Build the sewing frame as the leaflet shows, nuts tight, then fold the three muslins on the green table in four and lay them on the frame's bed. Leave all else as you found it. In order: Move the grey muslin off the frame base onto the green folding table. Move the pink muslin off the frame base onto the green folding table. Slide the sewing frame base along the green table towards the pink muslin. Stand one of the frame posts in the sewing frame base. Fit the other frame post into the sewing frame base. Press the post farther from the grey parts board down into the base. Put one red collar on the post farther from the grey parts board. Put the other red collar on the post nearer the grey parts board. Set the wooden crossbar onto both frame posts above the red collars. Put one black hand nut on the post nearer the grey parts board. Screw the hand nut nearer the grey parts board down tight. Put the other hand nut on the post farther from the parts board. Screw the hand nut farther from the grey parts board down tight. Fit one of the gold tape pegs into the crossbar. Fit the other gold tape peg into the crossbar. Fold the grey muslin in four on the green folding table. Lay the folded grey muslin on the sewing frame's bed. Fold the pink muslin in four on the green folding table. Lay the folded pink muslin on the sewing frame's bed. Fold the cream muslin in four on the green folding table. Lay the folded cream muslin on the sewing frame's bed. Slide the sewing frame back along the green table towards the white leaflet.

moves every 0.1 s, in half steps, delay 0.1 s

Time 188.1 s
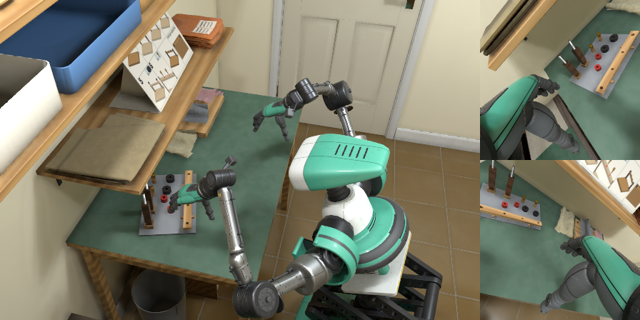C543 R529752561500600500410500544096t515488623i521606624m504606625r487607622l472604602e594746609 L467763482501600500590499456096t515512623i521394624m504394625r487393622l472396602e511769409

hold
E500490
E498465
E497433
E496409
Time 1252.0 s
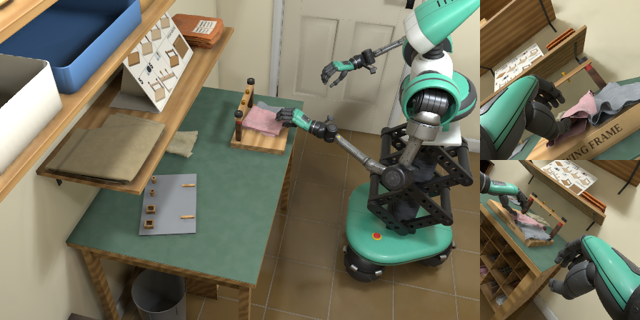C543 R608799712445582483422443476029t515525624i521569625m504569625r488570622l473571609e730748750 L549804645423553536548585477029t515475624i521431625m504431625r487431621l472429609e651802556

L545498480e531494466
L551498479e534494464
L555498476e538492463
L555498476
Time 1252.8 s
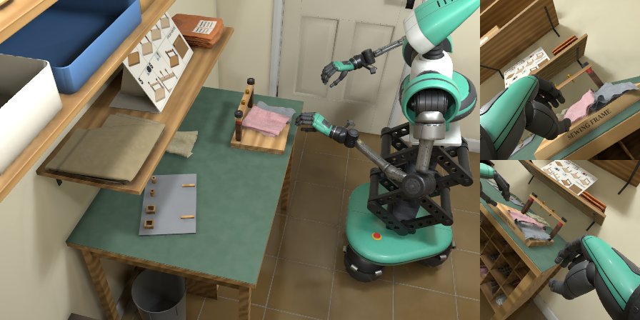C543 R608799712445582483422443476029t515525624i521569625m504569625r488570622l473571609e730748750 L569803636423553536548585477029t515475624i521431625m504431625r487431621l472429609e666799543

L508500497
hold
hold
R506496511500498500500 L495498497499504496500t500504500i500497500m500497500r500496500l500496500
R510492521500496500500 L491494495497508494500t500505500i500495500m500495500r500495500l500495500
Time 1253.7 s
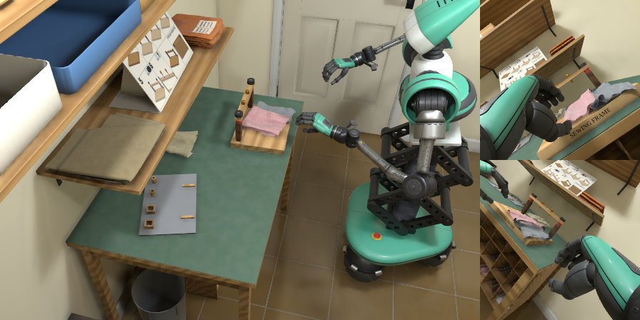C543 R610798716445582482422443474029t515525624i521569625m504569625r488570622l473571609e732743750 L569802634427557538550582473038t515480624i521426625m504426625r487426621l472424609e664796538

R515494528500496498500e526516483 L491490493495508495500
R521492537500494498500e531514480 L486486492494512491500
R521486541500492500500e531518478 L484482491494514489500
R522486543500492500500e526526477 L484486489494514489500
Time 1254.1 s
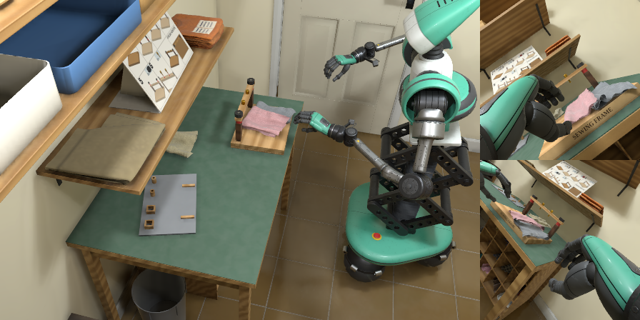C543 R613796721446582480423442472029t515525624i521569625m504569625r488570622l473571609e737746747 L567800633432561541552579468039t515480624i521426625m504426625r487426621l472423609e657790532

R522486543500492500500e523528478 L484486489492514489500
R519486541500492500500e515528481 L484484489492514491500
R519488537500494500500e513524483 L486486490494512491500
R515490530500494500500e506520489 L486488492495510493500
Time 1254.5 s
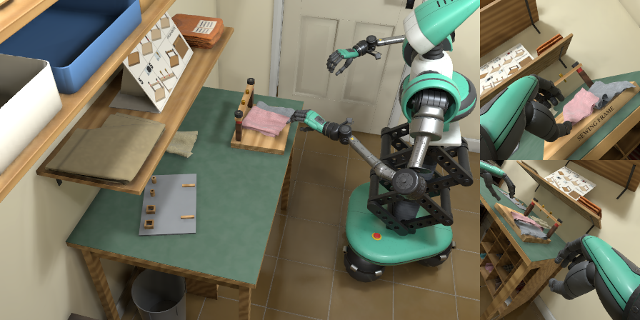C543 R618793730447582477425442467029t515525624i521569625m504569625r488570622l473571609e741751742 L564797631441568544553574459039t515480624i521426625m504426625r487426621l472423609e646779525

R509494519e505512493 L493494495497506494500
L497496496
hold
hold
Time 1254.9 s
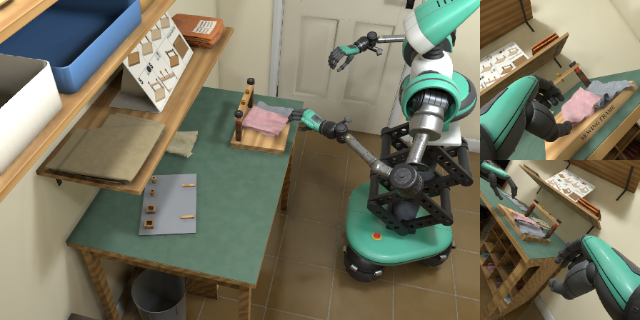C543 R620792734448582476426442466029t515525624i521569625m504569625r488570622l473571609e743754741 L562795630446571546554571455039t515480624i521426625m504426625r487426621l472423609e642773522

L500500500
hold
B501501500
B504506500
B510513500
B517522501
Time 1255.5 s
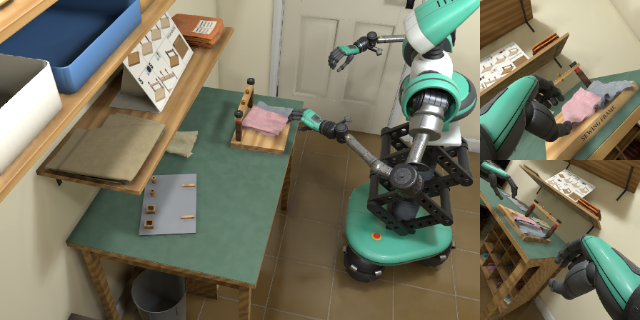C543 R619792734448582475426442466029t515525624i521569625m504569625r488570622l473571609e742754740 L562795630446571545554571455039t515480624i521426625m504426625r487426621l472423609e641773521

B523530501
B529538501
B534544501
B537549502
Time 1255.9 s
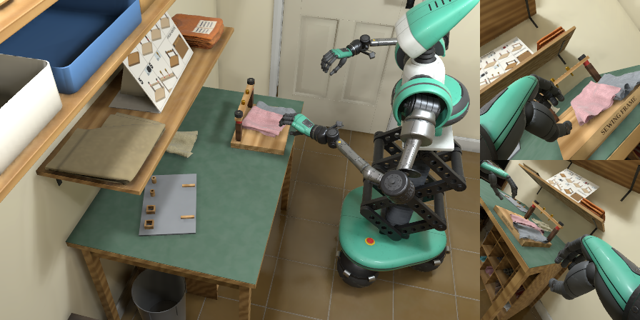C543 R607792725448582475426442465029t515525624i521569625m504569625r488570622l473571609e730754731 L550795621446571545554571455039t515480624i521426625m504426625r487426621l472423609e630773513

B540552502
B542555502
B543556502
B543557502
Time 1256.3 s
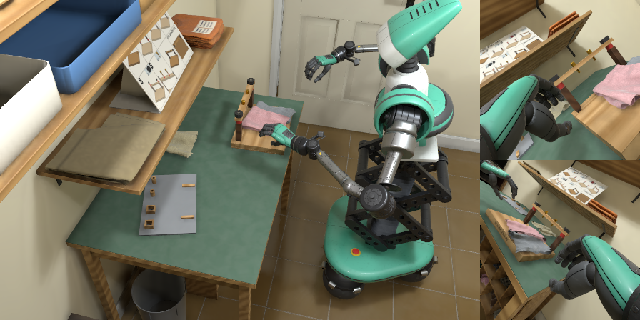C543 R585792708448582475426442465029t515525624i521569625m504569625r488570622l473571609e708754715 L529795604445571545554571455039t515480624i521426625m504426625r487426621l472423609e609773496

B542555502
B540552502
B537547502
B533542501
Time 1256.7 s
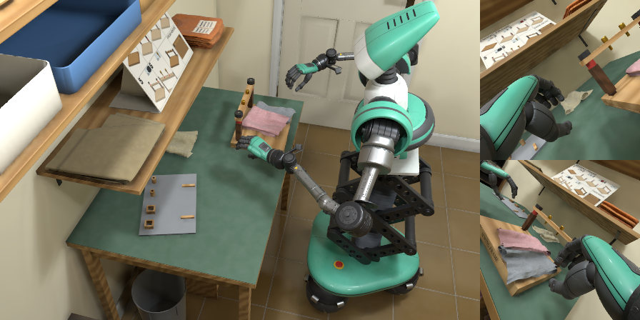C543 R562792690448582475426442464029t515525624i521569625m504569625r488570622l473571609e685754698 L505796585445571545555571456039t515480624i521426625m504426625r487426621l472423609e587773478

R503500504500500500500 B527536501
B522529501
B516521501
B509512500
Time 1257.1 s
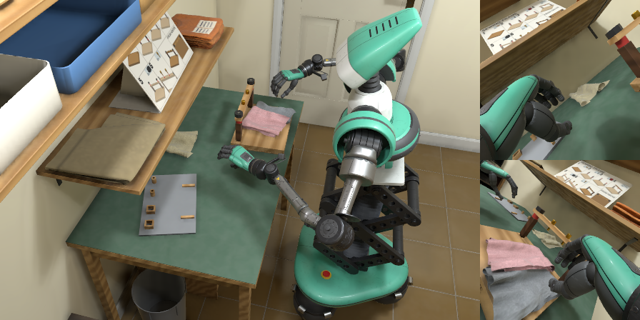C543 R546792678449582475426443464029t515525624i521569625m504569625r488570622l473571609e669754687 L490796572445571545555571456039t515480624i521426625m504426625r487426621l472423609e572773466

hold
hold
hold
hold
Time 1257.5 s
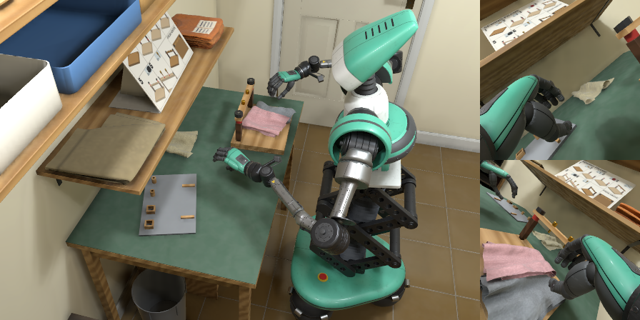C543 R543792676448582475426443464029t515525624i521569625m504569625r488570622l473571609e666754684 L487795570445571545555571456039t515480624i521426625m504426625r487426621l472423609e569773464

hold
hold
hold
hold
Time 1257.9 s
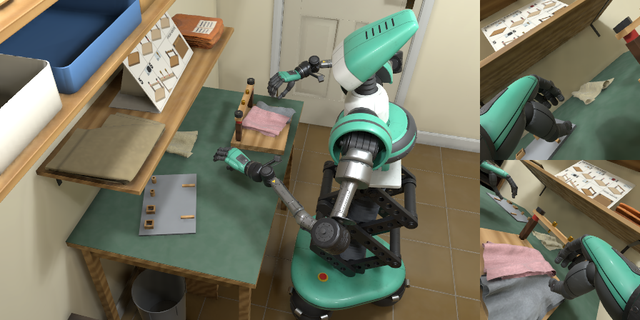C543 R543792676448582475426443464029t515525624i521569625m504569625r488570622l473571609e666754684 L487795570445571545555571456039t515480624i521426625m504426625r487426621l472423609e569773464

L496502511
L488508524500498502500
L478514540502498502500
L472518551503498504500
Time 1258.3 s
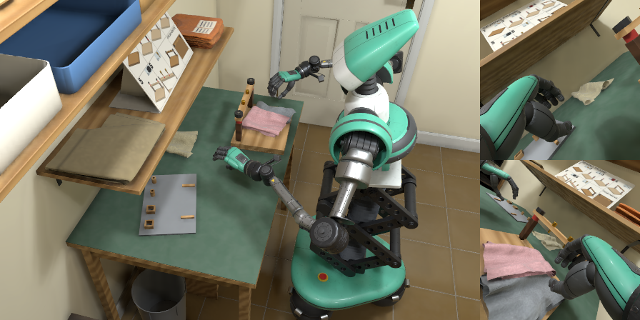C543 R543792676448582475426443464029t515525624i521569625m504569625r488570622l473571609e666754684 L486796573445570544555571456039t515480624i521426625m504426625r487426621l472423609e568775466

L466518556503496504500
L464520554503496504500
L462520553503496504500
L459522551503496504500
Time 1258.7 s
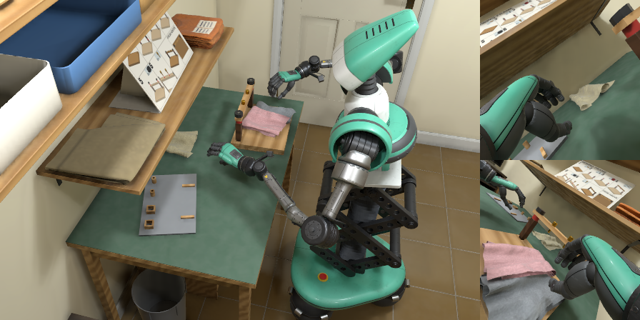C543 R543792676448582475426443464029t515525624i521569625m504569625r488570622l473571609e666754684 L480800584442568544554573458039t515480624i521426625m504426625r487426621l472423609e564785478

L457522547503496504500
L457522545503498504500e481524562
L456522541503498504500
L454522540503496504500
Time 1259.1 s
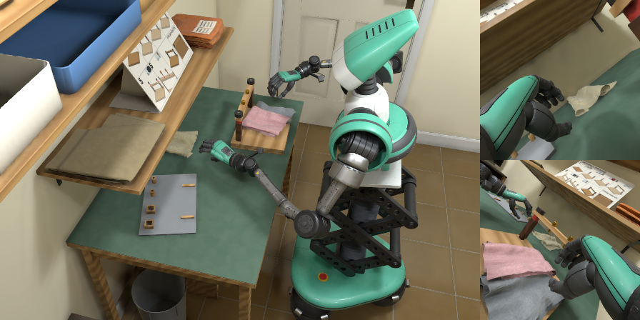C543 R543792676448582475426443464029t515525624i521569625m504569625r488570622l473571609e666754684 L471805594440566544554575461039t515480624i521426625m504426625r487426621l472423609e560792492

L451522536
L449520534501498504500
L448522530500498502500
L450522528
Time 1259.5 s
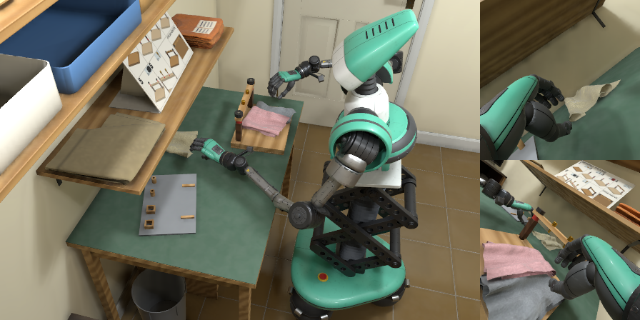C543 R543792676448582475426443464029t515525624i521569625m504569625r488570622l473571609e666754684 L461809602438565544553576462039t515480624i521426625m504426625r487426621l472423609e557796506

L459518521
L470512515
L485506506
L494500501
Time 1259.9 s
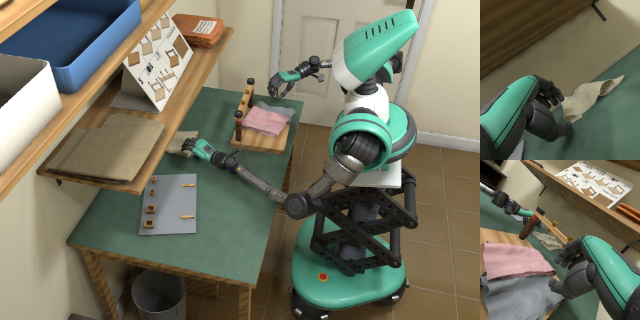C543 R543792676448582475426443464029t515525624i521569625m504569625r488570622l473571609e666754684 L452814607438565544553576463039t515480624i521426625m504426625r487426621l472423609e555796517

hold
hold
L496500503
L492500503
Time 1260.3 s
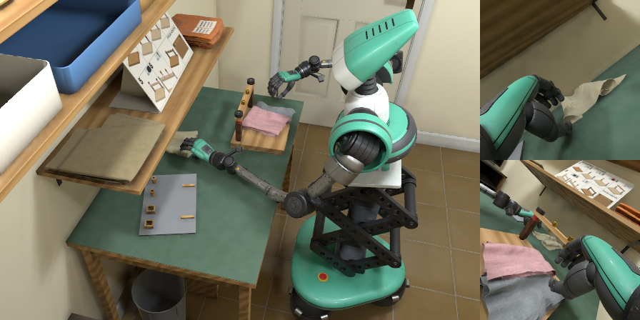C543 R543792676448582475426443464029t515525624i521569625m504569625r488570622l473571609e666754684 L451814607437565544553576463039t515480624i521426625m504426625r487426621l472423609e555796518

L489502506
L485502506
L483500507
L485498506
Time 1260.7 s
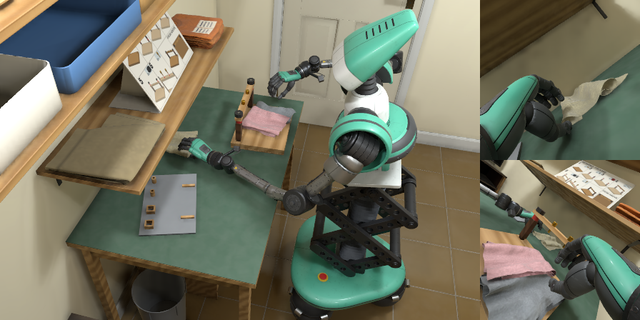C543 R543792676448582475426443464029t515525624i521569625m504569625r488570622l473571609e666754684 L449815609438565544553576463039t515480624i521426625m504426625r487426621l472423609e554795521

L485500508
L483498507
L483498507
L485498506
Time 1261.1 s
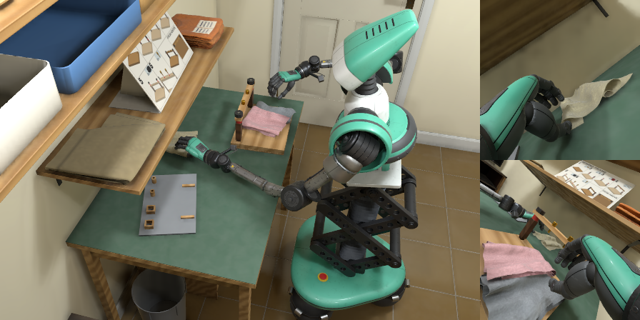C543 R543792676448582475426443464029t515525624i521569625m504569625r488570622l473571609e666754684 L445814610438565544553576463039t515480624i521426625m504426625r487426621l472423609e552794525

L485496508
L485492508
L489492506
L492496503
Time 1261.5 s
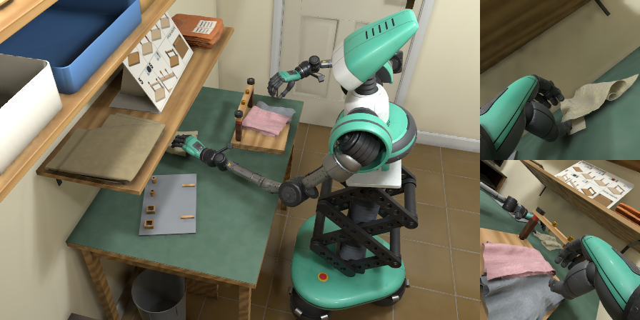C543 R543792676448582475426443464029t515525624i521569625m504569625r488570622l473571609e666754684 L442814612438565544553576463039t515480624i521426625m504426625r487426621l472423609e550792529

L494496503
hold
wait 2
Lt500496500i500504500m500505500r500505500l500505500
hold
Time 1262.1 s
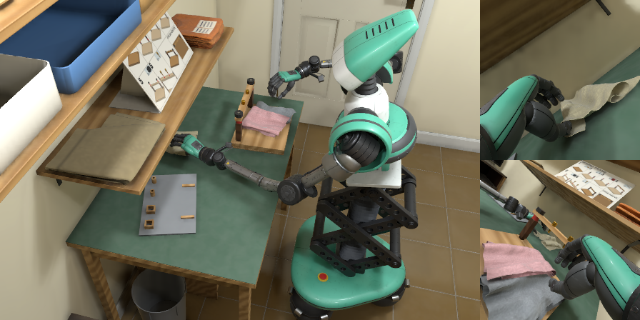C543 R543792676448582475426443464029t515525624i521569625m504569625r488570622l473571609e666754684 L441813613438565544553576463039t515480624i521426625m504426625r487426621l472423609e549791530

Lt500496500i500504500m500505500l500505500
Lt500496500i500504500m500505500r500505500l500505500
Li500504500m500505500l500505500
Lt500497500i500504500m500505500r500505500l500505500
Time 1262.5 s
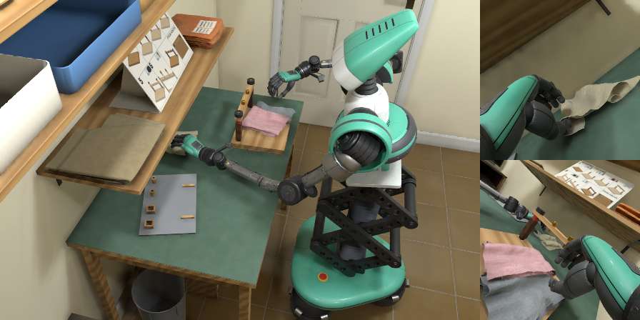C543 R543792676448582475426443464029t515525624i521569625m504569625r488570622l473571609e666754684 L441813612438565544553576463029t515475624i521431625m504432625r487431621l472429609e549791530

Lt500497500i500504500m500505500r500505500l501506500
Lt500497500i500504500m500505500r500505500l501506500
Lt500497500i500504500m500505500r500505500l500506500
Lt500496500i500504500m500505500r500505500l500505500
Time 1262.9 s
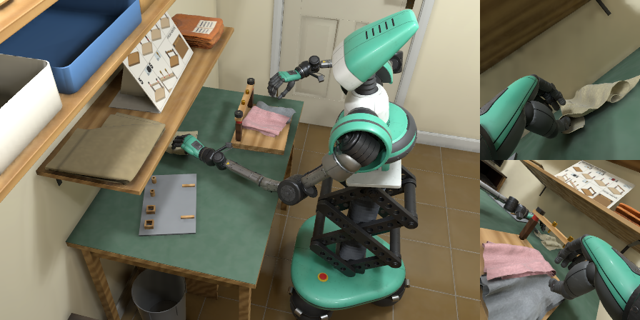C543 R543792676448582475426443464029t515525624i521569625m504569625r488570622l473571609e666754684 L441813612438565544553576463020t515472624i521436625m504438625r487438621l473437609e549791530

Lt500496500i500504500m500505500r500505500l500505500
Lt500496500i500505500m500505500r500505500l500506500
Lt500496500i500505500m500505500r500505500l500505500
Lt500496500i500505500m500505500r500505500l500506500
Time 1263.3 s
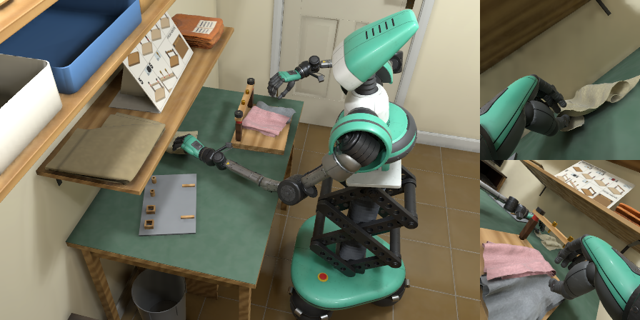C543 R543792676448582475426443464029t515525624i521569625m504569625r488570622l473571609e666754684 L441813612438565544553576463010t515468624i521441625m504444625r487444621l472443609e549791530

Lt500496500i500505500m500505500r500505500l500506500
Lt500496500i500505500m500506500r500505500
Lt499496500i500505500r500505500
Lt499496500i500505499
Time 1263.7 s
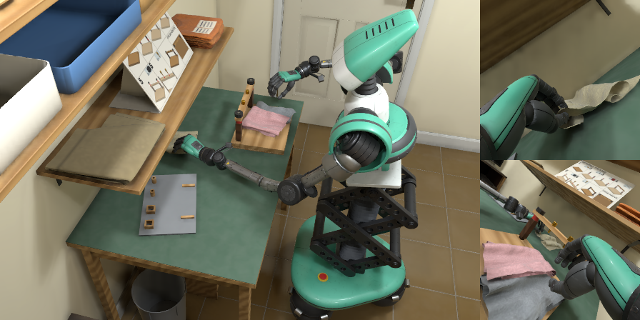C543 R543792676448582475426443464029t515525624i521569625m504569625r488570622l473571609e666754684 L441813612438565544553576463000t516463624i521447626m504450626r487450622l472450610e549791530

Lt500495500i500506499
Lt500493500
Lt500494499i500503499
Lt501489496i499506498m501504498
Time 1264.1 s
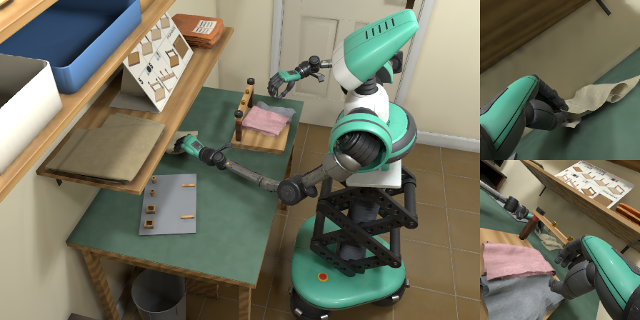C543 R543792676448582475426443464029t515525624i521569625m504569625r488570622l473571609e666754684 L441813612438565544553576463000t515462626i521449626m504452626r487453622l472451609e549791530

Lt502481493i498511496m501506497
Lt503476490i498514495m501507496
hold
hold
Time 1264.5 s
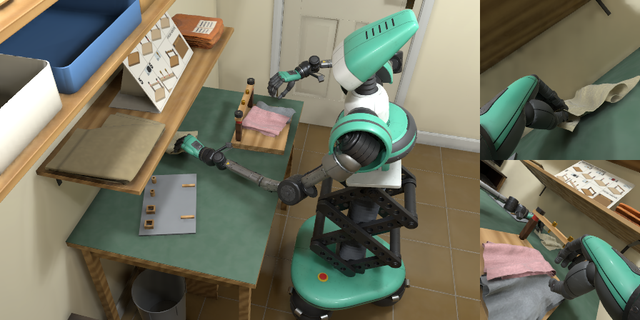C543 R543792676448582475426443464029t515525624i521569625m504569625r488570622l473571609e666754684 L441813612438565544553576463000t514462625i520449626m504453626r487453622l472451609e549791530

hold
L502502498
hold
L502502500
L502500500
L502502498
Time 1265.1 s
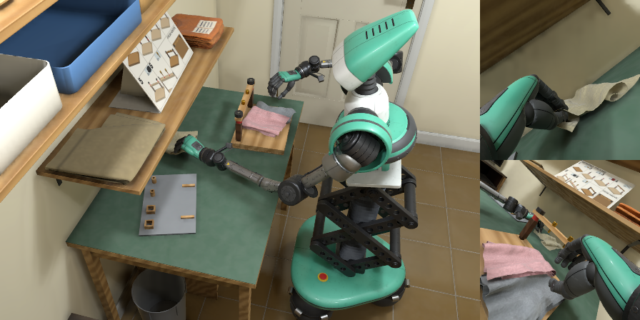C543 R543792676448582475426443464029t515525624i521569625m504569625r488570622l473571609e666754684 L442814612438565544553576463000t514462625i520449626m504453626r487453622l472451609e550792530

L502502498
L502502498
L502502500
L500502498
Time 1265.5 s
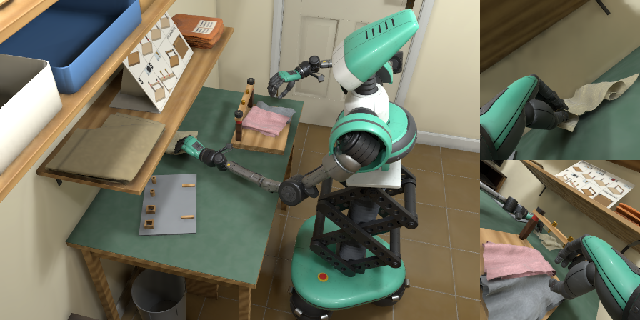C543 R543792676448582475426443464029t515525624i521569625m504569625r488570622l473571609e666754684 L442814612438565544553576463000t514462625i520449626m504453626r487453622l472451609e550792530

L502502500
L502504500
hold
L502502498
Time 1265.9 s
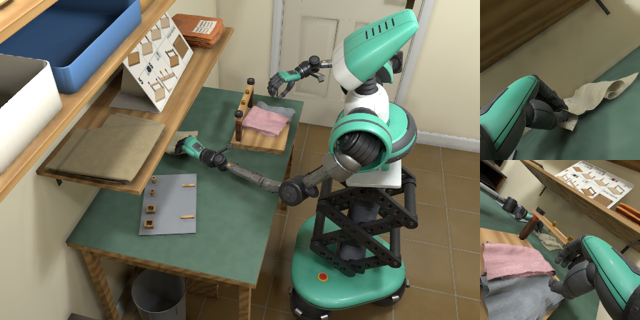C543 R543792676448582475426443464029t515525624i521569625m504569625r488570622l473571609e666754684 L442815612438565544553576463000t514462625i520449626m504453626r487453622l472451609e551792530

L502502498
L502504498
hold
L500502498
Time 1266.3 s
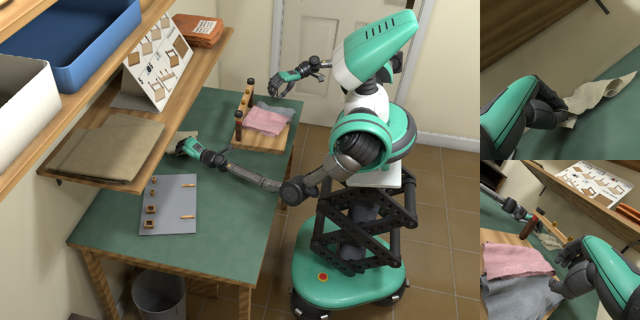C543 R543792676448582475426443464029t515525624i521569625m504569625r488570622l473571609e666754684 L442816612438565544553576463000t514462625i520449626m504453626r487453622l472451609e551793530

hold
L502502500
L502502500
hold
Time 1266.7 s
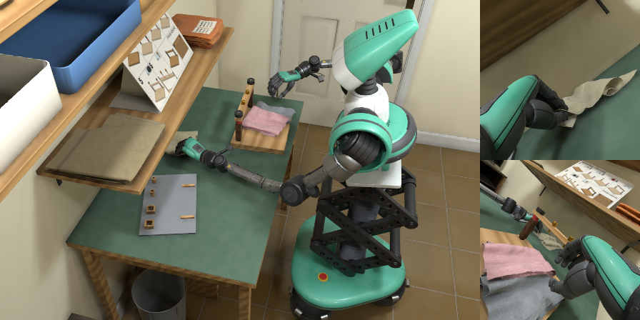C543 R543792676448582475426443464029t515525624i521569625m504569625r488570622l473571609e666754684 L443816611438565544553576463000t514462625i520449626m504453626r487453622l472451609e552793531

hold
hold
L502492500
L504484497
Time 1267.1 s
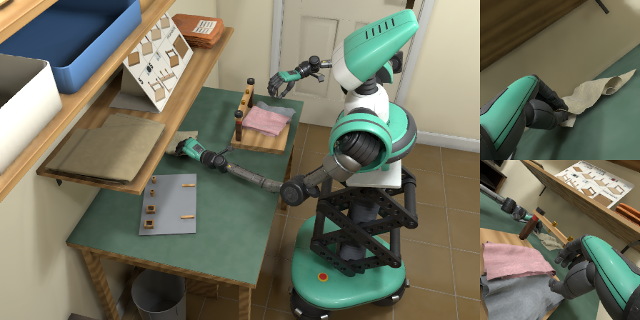C543 R543792676448582475426443464029t515525624i521569625m504569625r488570622l473571609e666754684 L443816611438565544553576463000t514462625i520449626m504453626r487453622l472451609e552793531

L507472495
L509466494
L513462492e480486449
L517460489e479482447
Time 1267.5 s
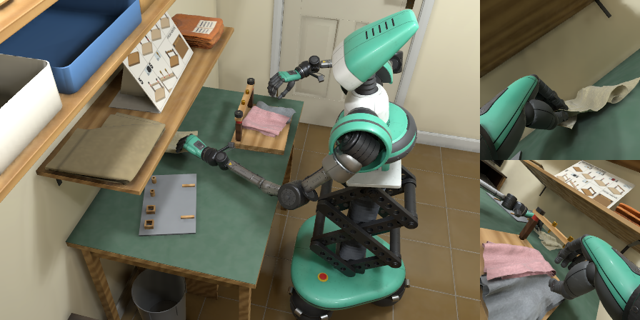C543 R543792676448582475426442464029t515525624i521569625m504569625r488570622l473571609e666754684 L444810610437565544553576463000t514462625i520449626m504453626r487453622l472451609e549792524

L519460489e482480448
L520462489e484480452
L522462486
L524462484500500498500
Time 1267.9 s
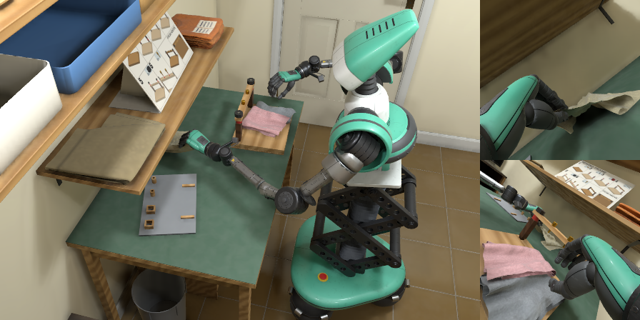C543 R543792676448582475426442464029t515525624i521569625m504569625r488570622l473571609e666754684 L448802608437564544553576463000t514462625i520449626m504453626r487453622l472451609e546788514

L525464482
L527466482498500498500
L529468481498500498500
L531470481497500496500
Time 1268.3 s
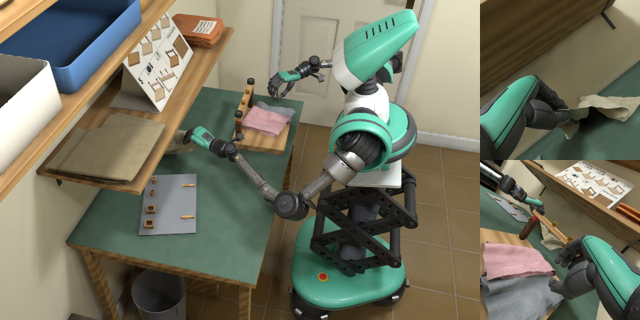C543 R543792676448582475426442464029t515525624i521569625m504569625r488570622l473571609e666754684 L453795604438566543554576462000t514462625i520449626m504453626r487453622l472451609e544785504

L533474479
L533476481
L535480480498502498500
L535480480497502496500
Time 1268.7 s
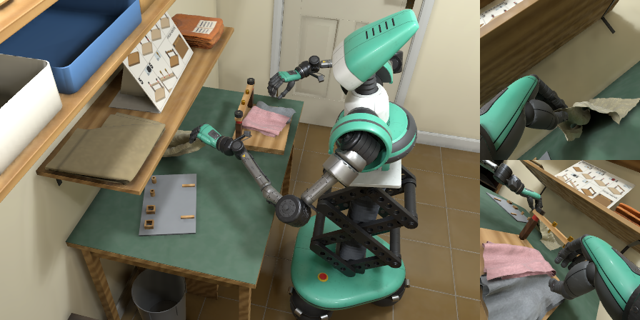C543 R543792676448582475426442464029t515525624i521569625m504569625r488570622l473571609e666754684 L460790600439567542555574462000t514462625i520449626m504453626r487453622l472451609e545782497

L535482478497500496500e502480463
L537484478
L539484480500500498500
L539486480497500496500
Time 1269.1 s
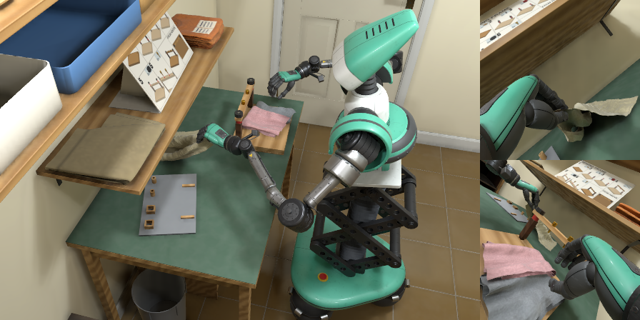C543 R543792676448582475426442464029t515525624i521569625m504569625r488570622l473571609e666754684 L468786596440569542556573460000t514462625i520449626m504453626r487453622l472451609e546779489

L537488480497500496500
L534492483
L526496486500500498500
L519496489
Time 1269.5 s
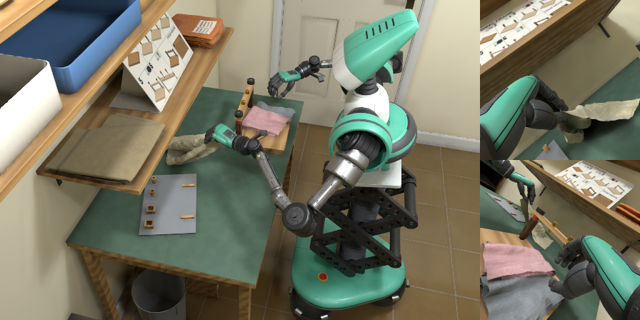C543 R543792676448582475426442464029t515525624i521569625m504569625r488570622l473571609e666754684 L475784592441570541557571460000t514462625i520449626m504453626r487453622l472451609e549777483

hold
hold
hold
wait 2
L503494495
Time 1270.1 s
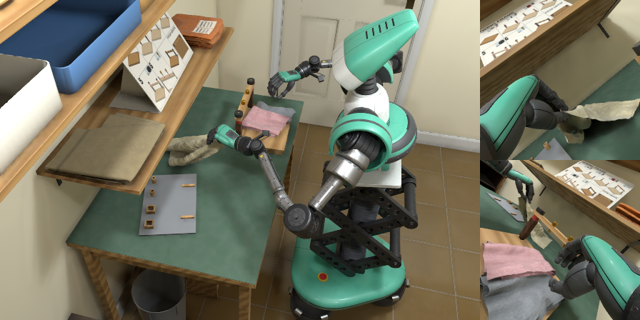C543 R543792676448582475426443464029t515525624i521569625m504569625r488570622l473571609e666754684 L477784591442570541558571460000t514462625i520449626m504453626r487453622l472451609e550777481

L506488489
L509482480
L510476474
L511472470
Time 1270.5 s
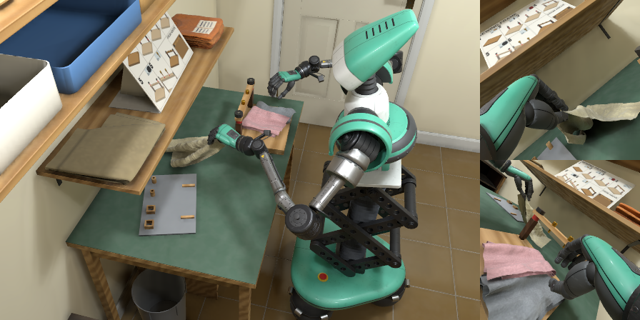C543 R543792676448582475426443464029t515525624i521569625m504569625r488570622l473571609e666754684 L478781588442570541558571460000t514462625i520449626m504453626r487453622l472451609e550775479

L511474468
L511478468e509466464
L513478468e511464466
L513482466
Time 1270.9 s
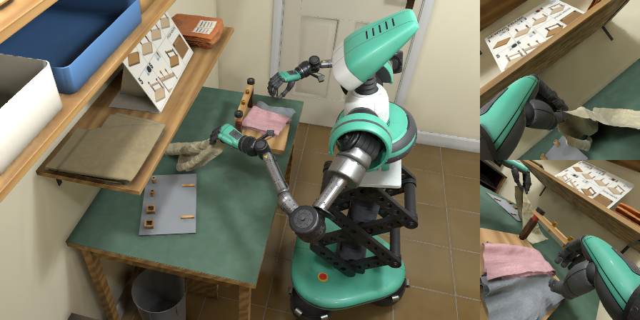C543 R543792676448582475426442464029t515525624i521569625m504569625r488570622l473571609e666754684 L480776581442570541558571460000t514462625i520449626m504453626r487453622l472451609e552770472

L513486466
L513490464
L513490464
L513492464
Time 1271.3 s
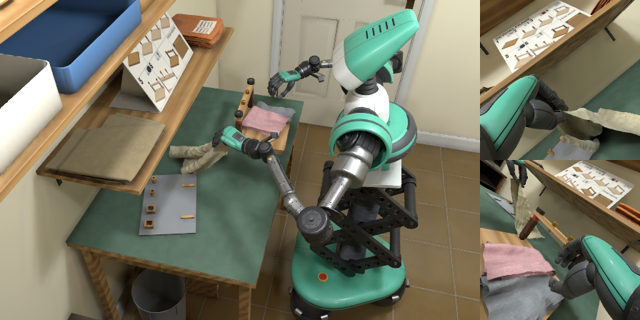C543 R543792676448582475426442464029t515525624i521569625m504569625r488570622l473571609e666754684 L483773574442570541558571460000t514462625i520449626m504453626r487453622l472451609e556763465

L512494462
L512494462
L510494460498500498500
L510496462
